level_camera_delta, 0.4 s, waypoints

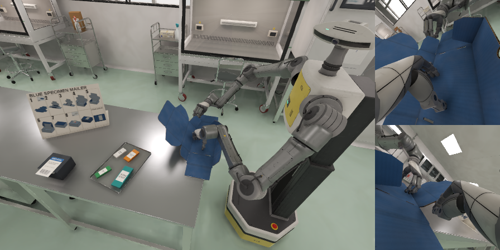R 95 854 1044, -47 67 -58, -42 -75 -52, 0, tips 18 49 133, 20 59 136, 6 50 133, -11 55 131. L 109 876 815, -1 100 1, 34 1 -94, 75, tips 11 -3 134, 23 -90 135, 6 -98 135, -11 -99 132. Base. Camera 894, 2 66 75, 100 -3 0

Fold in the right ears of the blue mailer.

R523471435509486494500t502524489i501482493m500498499r500500500 L501508499499500499502t500498500i501493500m500500500r500500500 B500500500
